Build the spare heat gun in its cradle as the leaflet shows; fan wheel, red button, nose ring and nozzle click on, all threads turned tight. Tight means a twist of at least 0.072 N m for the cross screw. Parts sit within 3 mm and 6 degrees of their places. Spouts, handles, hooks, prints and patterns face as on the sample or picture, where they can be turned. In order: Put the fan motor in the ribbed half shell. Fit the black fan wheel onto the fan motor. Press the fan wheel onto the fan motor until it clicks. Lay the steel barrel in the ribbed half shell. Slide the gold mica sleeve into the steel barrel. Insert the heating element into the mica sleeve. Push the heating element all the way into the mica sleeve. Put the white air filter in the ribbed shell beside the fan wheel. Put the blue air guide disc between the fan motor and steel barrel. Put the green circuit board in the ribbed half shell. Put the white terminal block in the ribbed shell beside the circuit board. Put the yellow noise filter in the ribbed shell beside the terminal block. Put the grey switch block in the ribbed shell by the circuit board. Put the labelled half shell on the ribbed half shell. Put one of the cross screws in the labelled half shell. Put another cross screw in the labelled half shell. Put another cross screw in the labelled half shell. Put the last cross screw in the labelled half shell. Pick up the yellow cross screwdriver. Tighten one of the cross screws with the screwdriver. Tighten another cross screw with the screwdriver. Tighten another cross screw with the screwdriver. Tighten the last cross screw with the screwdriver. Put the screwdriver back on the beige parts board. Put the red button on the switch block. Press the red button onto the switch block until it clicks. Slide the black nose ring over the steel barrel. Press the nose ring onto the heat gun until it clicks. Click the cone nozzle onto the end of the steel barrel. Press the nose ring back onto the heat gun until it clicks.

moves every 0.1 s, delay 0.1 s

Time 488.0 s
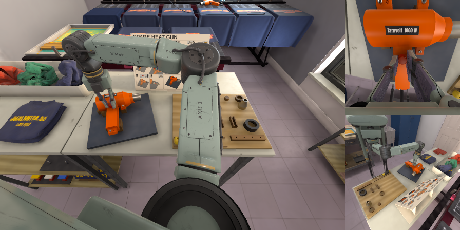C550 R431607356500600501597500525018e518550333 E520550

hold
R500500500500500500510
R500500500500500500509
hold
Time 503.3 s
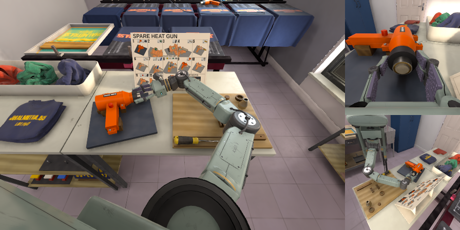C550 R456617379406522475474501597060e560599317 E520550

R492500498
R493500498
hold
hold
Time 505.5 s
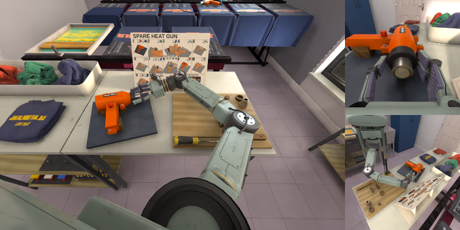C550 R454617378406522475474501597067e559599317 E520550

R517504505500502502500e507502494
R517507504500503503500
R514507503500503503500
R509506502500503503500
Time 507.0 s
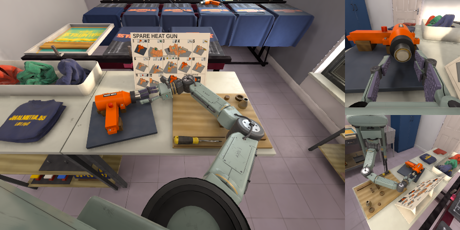C550 R463620381404518479479499598051e563603313 E520550

R497500499
R482500495
R469501492
R476501493
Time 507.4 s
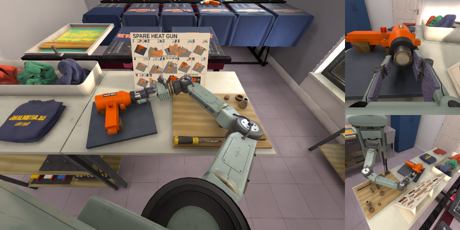C550 R458620379404518479479499598047e563603313 E520550

R485501496
hold
hold
R491501497500500500506
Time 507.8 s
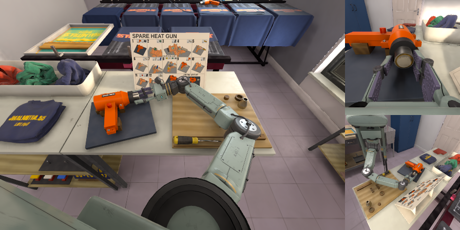C550 R456620379404517479479499598047e561604314 E520550

R495501498
R501501500500500499500
R509500502
R517500504
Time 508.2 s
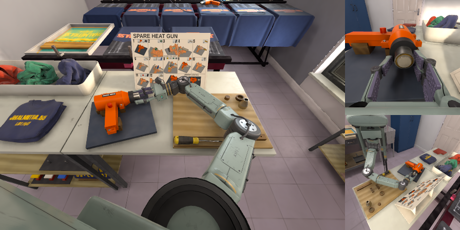C550 R457620379404517479479499598052e562604314 E520550

R521500505
R516500504
R509500503
R504500502
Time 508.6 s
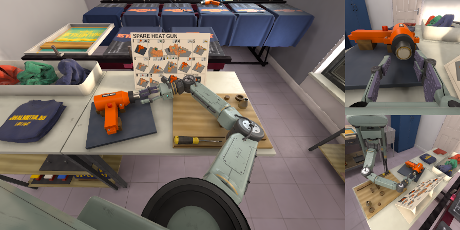C550 R464620381404518479479499598053e563603313 E520550

hold
R500500500
hold
R500499500500500500510
R500494500
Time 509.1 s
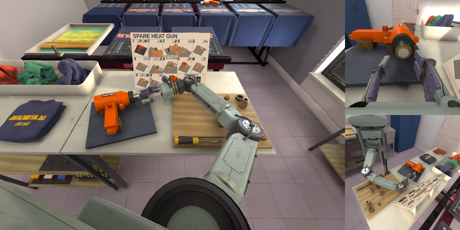C550 R465620381404518479479499598053e564603313 E520550

R501487500e503490501
R505478500501500499500
R511473499504499497500
R523474498508497493500
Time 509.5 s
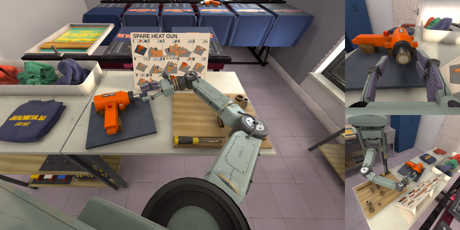C550 R466613381404519480479498598063e565600313 E520550

R535481498511497490500
R549489497516496487500
R558496496520494484500e521466483
R564499496521493482500
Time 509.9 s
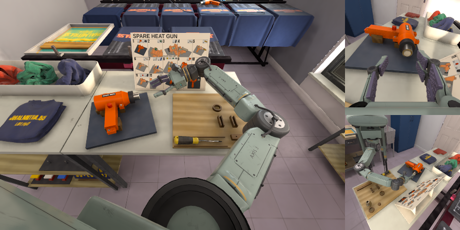C550 R484606380410539481472483594063e572588309 E520550

R566501495521493481500
R568502495521492481500
R567502496520491481500e515472477
R568502496519490480500
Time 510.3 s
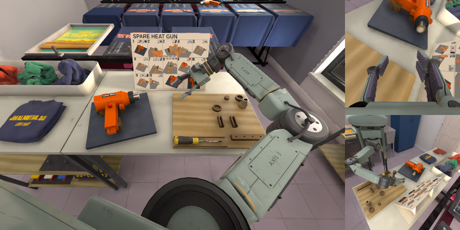C550 R512606378426567489455464582063e581576299 E520550

R568501496518489479500
R567501496516488479500
R569502496515487478500
R568501496514486477500e507480479
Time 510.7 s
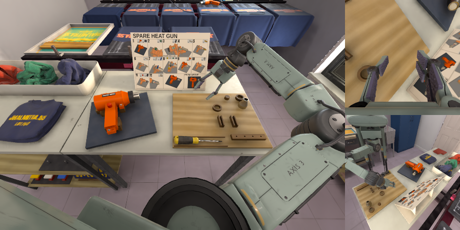C550 R542606376452587499431463563063e586565289 E520550

R567501496513486477500e506479478
R569501496512485476500
R566502497511486477500
R566502497511486477500
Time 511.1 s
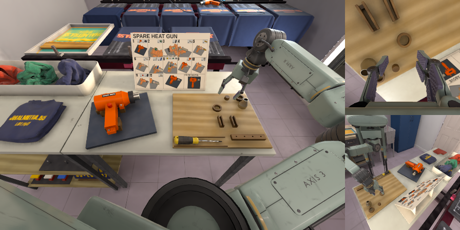C550 R572607374483598510410480540063e589558279 E520550

R557505497510487480500
R538511498507492486500
R515515499503497494500
R504511500
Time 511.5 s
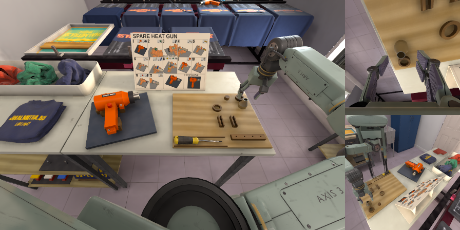C550 R592610373505598521403500524063e591557270 E520550

hold
R500500500500500500500
R499500500
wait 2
R500505500
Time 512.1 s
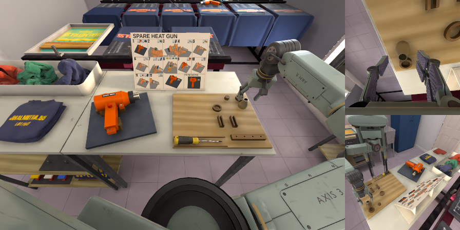C550 R593612373505598521403500524063e592558269 E520550

R500511501
R499518501501500500500
R499521501
R500520500
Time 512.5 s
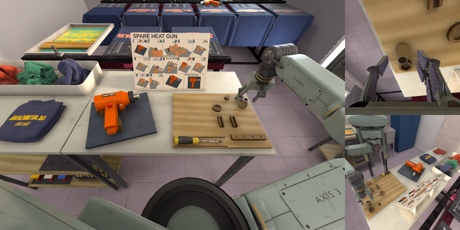C550 R593616373505598522403500524063e592560269 E520550

R500518500
R500512500
R500507500
hold
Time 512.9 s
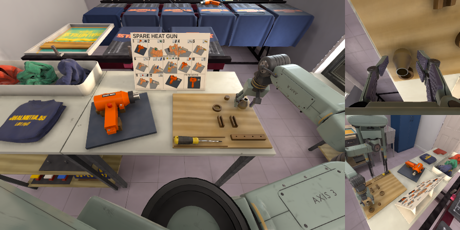C550 R593624373505597522403500524063e593564269 E520550

hold
hold
R500500500500500500472
hold
hold
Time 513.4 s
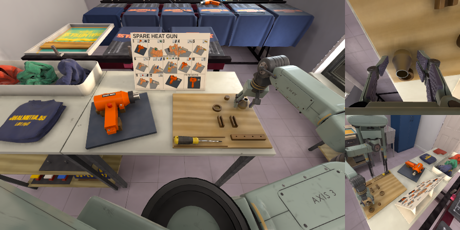C550 R593625373505597522403500524063e593564269 E520550

hold
hold
hold
hold
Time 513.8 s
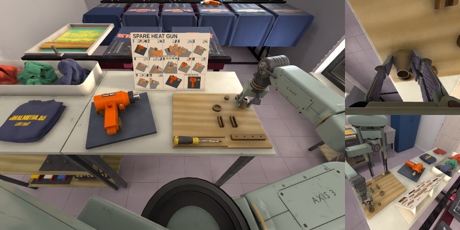C550 R593625373505597522403500524042e593564269 E520550

R500500500500500500492
hold
hold
hold
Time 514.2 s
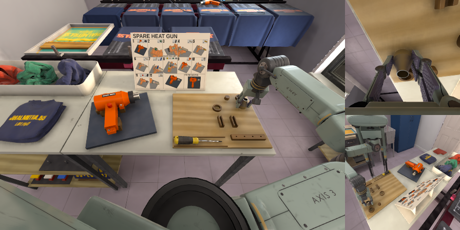C550 R593625373505597522403500524041e593564269 E520550

hold
R500497500
R500493500
R500488500
R500483500
R500478500
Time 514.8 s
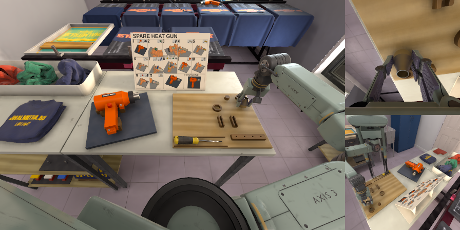C550 R592622373505597522403500524041e593563269 E520550

R497477500499501501500
R482483501497504506500
R464492503494508511500
R448497504491511516500
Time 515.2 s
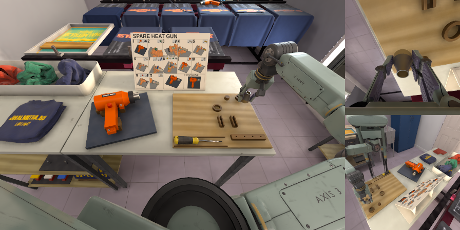C550 R589613373502598520404497526041e592559271 E520550

R439499505489513519500
R435500506488514520500
R434500506488514520500
R434500505487513520500
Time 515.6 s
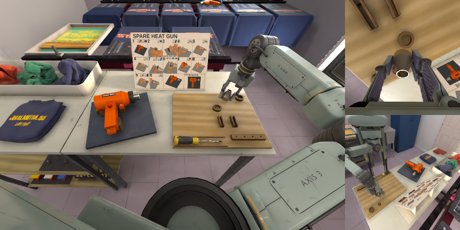C550 R564612376479597507414478546041e588561282 E520550

R432500505486513520500e489513526
R434500506485513519500e488513525
R434499506484512519500
R435499506484511518500
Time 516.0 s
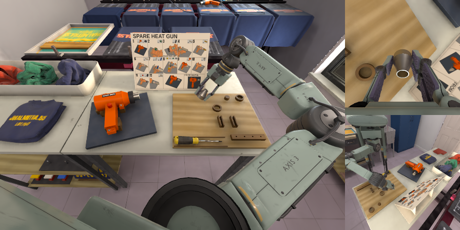C550 R535612378452587494433468567041e584566293 E520550

R435499506483511517500
R433499506481510517500
R434499506480509517500e479522526
R433499506480509517500e478523524
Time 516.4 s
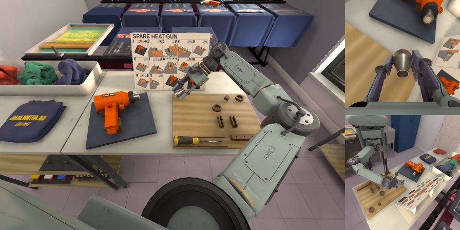C550 R506612381429569483453474584041e576576305 E520550

R435499506480509516500e477527522
R440500506481508515500e477528519
R445504505482507514500e478527516
R464511503489505509500
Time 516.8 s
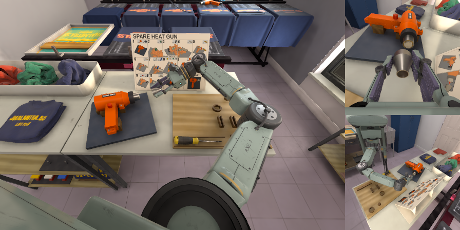C550 R478611383413543475469492595041e566586315 E520550

R485514502496502504500
R497509501499501502500
hold
hold
